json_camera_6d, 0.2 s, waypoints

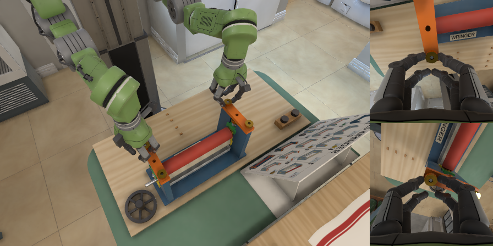R -125 76 638, 3 55 84, 82 47 -34, 25, tips 18 -21 147, 18 20 147, -18 14 145, -18 -15 145. L 135 -84 735, 3 55 84, -93 32 -18, 20, tips 19 18 147, 18 -18 146, -18 -8 143, -18 8 143. Base. Camera 800, -3 -55 -83
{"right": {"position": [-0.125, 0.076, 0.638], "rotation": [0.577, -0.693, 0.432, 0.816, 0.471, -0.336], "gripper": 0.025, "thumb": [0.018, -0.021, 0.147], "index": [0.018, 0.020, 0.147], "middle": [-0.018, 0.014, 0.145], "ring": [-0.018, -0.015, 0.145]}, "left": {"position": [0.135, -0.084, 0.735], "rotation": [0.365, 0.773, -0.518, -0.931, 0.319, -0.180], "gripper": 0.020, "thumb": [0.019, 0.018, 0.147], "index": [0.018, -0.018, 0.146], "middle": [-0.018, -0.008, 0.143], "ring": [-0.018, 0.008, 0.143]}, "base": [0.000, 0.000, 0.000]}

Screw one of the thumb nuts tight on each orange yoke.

{"right": {"position": [-0.124, 0.076, 0.637], "rotation": [0.548, -0.710, 0.443, 0.836, 0.446, -0.320], "gripper": 0.034, "thumb": [0.018, -0.024, 0.147], "index": [0.018, 0.025, 0.147], "middle": [-0.018, 0.022, 0.146], "ring": [-0.018, -0.023, 0.146]}, "left": {"position": [0.135, -0.085, 0.734], "rotation": [0.358, 0.776, -0.519, -0.933, 0.313, -0.176], "gripper": 0.021, "thumb": [0.019, 0.019, 0.146], "index": [0.018, -0.019, 0.146], "middle": [-0.018, -0.008, 0.143], "ring": [-0.018, 0.008, 0.143]}, "base": [0.000, 0.000, 0.000]}
